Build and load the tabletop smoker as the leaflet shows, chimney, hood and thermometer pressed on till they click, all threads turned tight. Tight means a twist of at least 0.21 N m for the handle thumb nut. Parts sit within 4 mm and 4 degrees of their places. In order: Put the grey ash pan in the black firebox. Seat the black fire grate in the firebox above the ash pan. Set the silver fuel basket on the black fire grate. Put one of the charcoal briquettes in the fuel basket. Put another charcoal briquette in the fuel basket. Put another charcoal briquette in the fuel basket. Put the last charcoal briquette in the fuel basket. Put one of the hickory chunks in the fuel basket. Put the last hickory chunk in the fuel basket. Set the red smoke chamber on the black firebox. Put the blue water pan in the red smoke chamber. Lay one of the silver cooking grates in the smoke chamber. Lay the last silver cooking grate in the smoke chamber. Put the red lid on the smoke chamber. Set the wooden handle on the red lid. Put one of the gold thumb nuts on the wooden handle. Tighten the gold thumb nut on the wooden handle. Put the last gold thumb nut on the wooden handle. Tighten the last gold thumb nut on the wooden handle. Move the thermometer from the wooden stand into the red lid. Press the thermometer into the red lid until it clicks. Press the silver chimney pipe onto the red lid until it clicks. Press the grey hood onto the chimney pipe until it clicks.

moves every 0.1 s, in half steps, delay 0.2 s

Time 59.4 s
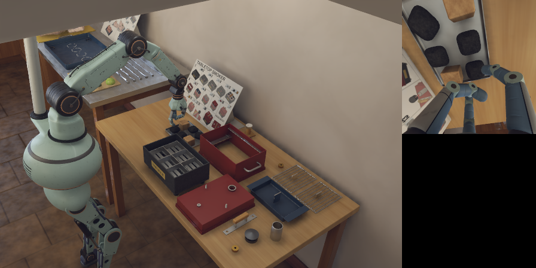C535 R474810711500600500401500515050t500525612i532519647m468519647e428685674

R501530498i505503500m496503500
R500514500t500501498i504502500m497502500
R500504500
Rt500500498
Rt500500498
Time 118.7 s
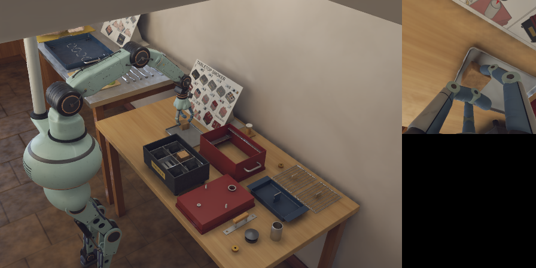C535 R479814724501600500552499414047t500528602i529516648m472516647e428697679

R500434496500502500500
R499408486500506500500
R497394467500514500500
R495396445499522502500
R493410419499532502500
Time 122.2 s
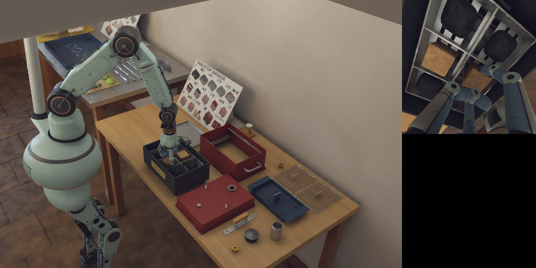C535 R471798619503600499421502439047t500528602i529517648m472517648e430658623

Ri505503500m495503500
Ri505503500
Ri504502500m497502500
Rm498501500
Ri503501500m498500500
hold
Ri502499501m498499501
Rm499498501
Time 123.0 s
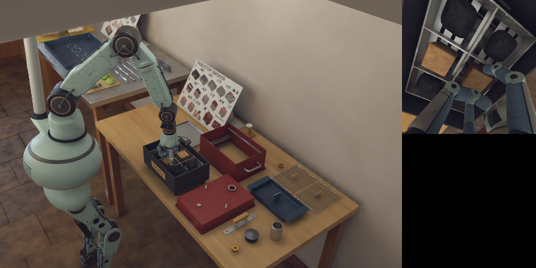C535 R471798619503600499421502439053t500528602i533520647m468519647e430658624

Ri500498501
R500502500
hold
R500500500i500501500m500501500
R500488500i501502499m500503499
R499472502
R487458511m499501499
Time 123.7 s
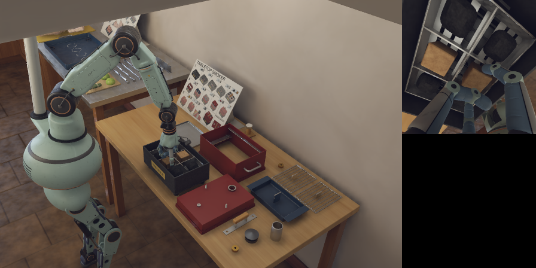C535 R471798619503600499421502439052t500528602i532518648m469518648e429657623

R480460516502500501500m499499500
R485480510i501500500m499499500
R496496503
hold
R500500500
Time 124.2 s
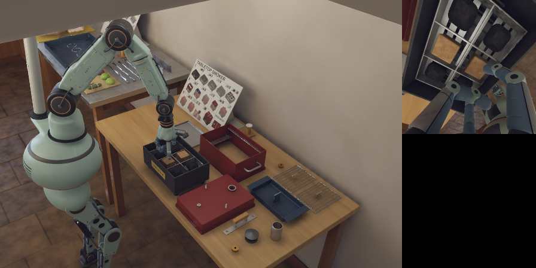C535 R468790621503600500421502439053t500528602i533520647m468519647e423652624

R497496501
R495492504
R477490522501502503500
R451488542503502504500
R444488545503502504500
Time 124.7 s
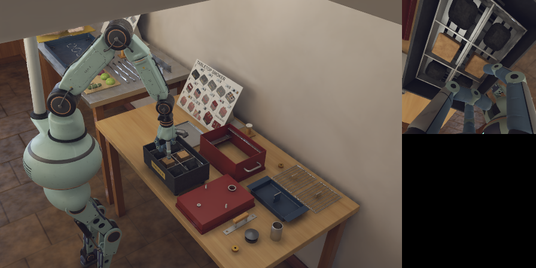C535 R467789622503600500421502439054t500528602i534520647m468519647e422650625

R454490535503502504500
R475494521
R492498507
hold
R500500500
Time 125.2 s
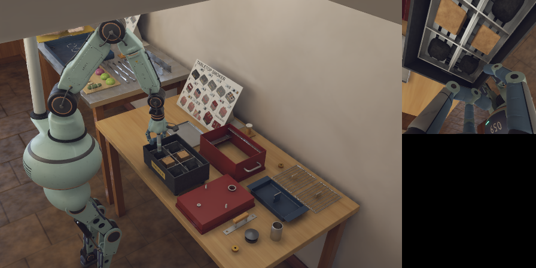C535 R456787631500600501420501441054t500528602i534520647m468519647e416646629

Rt500498508i497498500m503498500
Rt500495511i496497500m504497500
Rt500495511i496497500
Rt500494511i496497500m504497500
Rt500493511i496498500m504498500
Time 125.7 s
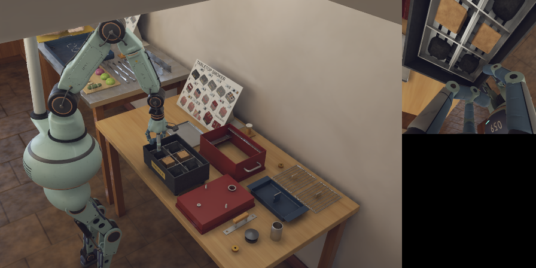C535 R456787631500600502420501441047t500525610i531518647m471517647e416646629

Rt500493511i495498500m504498500
Rt500492510i495498500m504498500
Rt500492509i495497500m504497500
Rt500495504
Rt500496502
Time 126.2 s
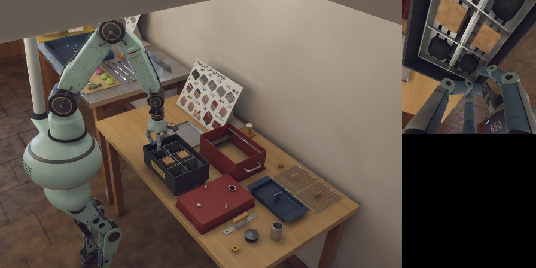C535 R456787631500600502420501441031t500515627i525515647m476514647e416646629

Rt500496502
Rt500496502
Rt500496502
Rt500496502
R500518500t500496502
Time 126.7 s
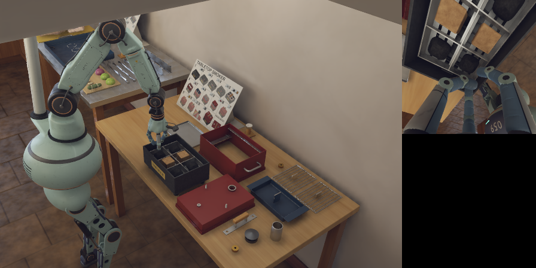C535 R456787631500600502420501441022t500507632i522513647m478512647e416646629

R501542503498500499500t500496502
R500552504496500500500t500496502
R501546503t500496502
R500530500t500496501
Rt500496501
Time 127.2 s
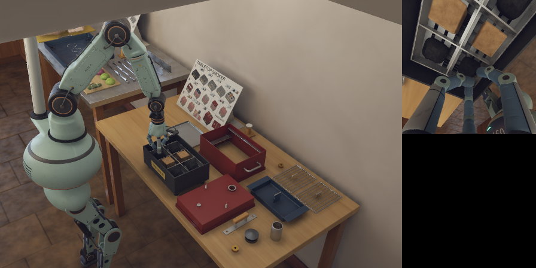C535 R456795632500600500420500440018t500501635i522513647m478512647e424653631

R500502500t500496501
Rt500496501
Rt500495501
Rt500489507
Rt500488507
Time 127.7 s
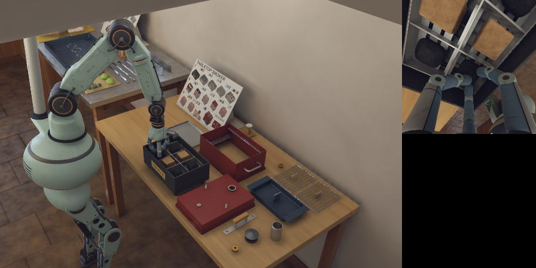C535 R456798631500600500420500441020t500495637i522513647m478512647e425654631

R500506500t500488506
R500510500t500489505
R500512500t500492503
R500508500t500493503
R500500500t500497501i499499500m501500500
